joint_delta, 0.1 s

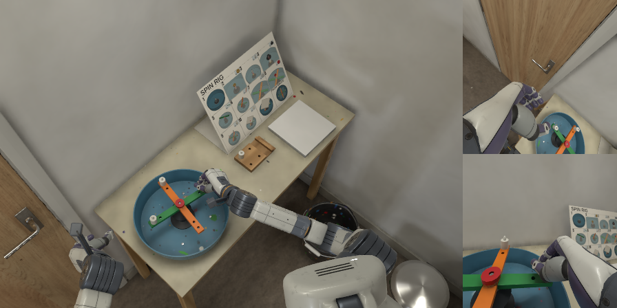R joints 14 21 -22 104 -12 -54 75, 636 -199 130, 54 28 -79, 77 -54 34, 0, tips 28 50 120, 18 44 122, 7 46 62, -10 43 55, -22 42 50. L joints 115 55 -96 113 -103 71 -42, 589 174 443, 38 -67 -64, -56 -72 42, 40, tips 15 -19 124, 21 -74 125, 4 -75 125, -12 -75 122, -28 -77 109. Torso joints 768. Camera 88 241 1470, 35 -39 -85, -74 -67 0

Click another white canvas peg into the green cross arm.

R498498500495497505502500t490515492i503483491m500500500r500500500l500500500 L500500500500500500500499t500500500i500501500l500500500
